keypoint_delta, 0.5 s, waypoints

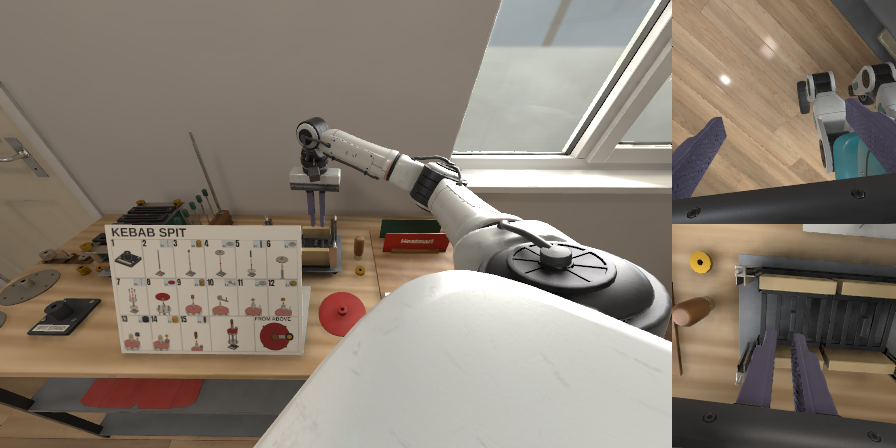R -54 410 543, 0 100 0, -100 0 8, 16. L -312 195 -197, 0 100 0, 61 0 79, 128. Base. Head -52 38. Camera 560, 0 61 79, 100 0 0

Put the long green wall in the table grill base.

R613501519492499480507499520 L500500500 B500500500
